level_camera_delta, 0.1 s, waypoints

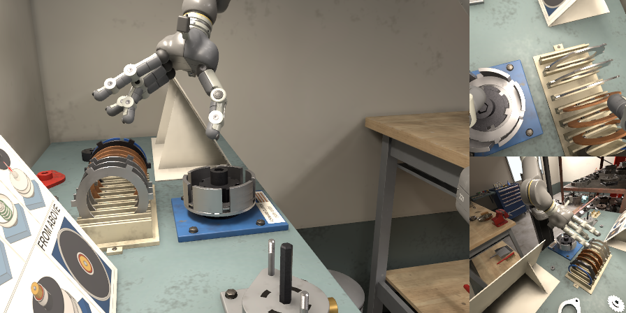R -115 148 727, -22 81 -54, -97 -16 16, 131, tips 0 -79 176, 30 124 157, 0 76 178, -30 122 159. Base. Camera 332, 0 29 96, 100 2 0

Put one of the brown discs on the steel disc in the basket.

R446500501534494500501t500500500i500500500m500501500r500503497 B501500500
